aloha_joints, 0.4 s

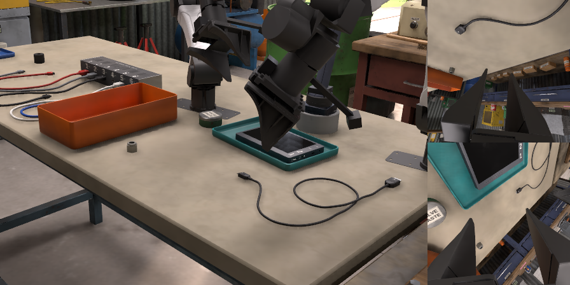R joints 50 -60 140 57 92 71, 148 -140 150, 46 50 -74, 21 75 63, 75. L joints 25 9 99 43 69 -34, 404 94 116, 25 -52 -82, 91 42 1, 32. Camera 1157 506 457, -76 -53 -38, -58 81 2
[0.443, 0.163, 1.730, 0.743, 1.202, -0.597, 0.43, 0.868, -1.040, 2.437, 1.002, 1.601, 1.241, 1.00]

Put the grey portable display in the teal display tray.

[0.443, 0.163, 1.730, 0.743, 1.202, -0.597, 0.42, 0.868, -1.046, 2.416, 1.040, 1.600, 1.240, 1.00]
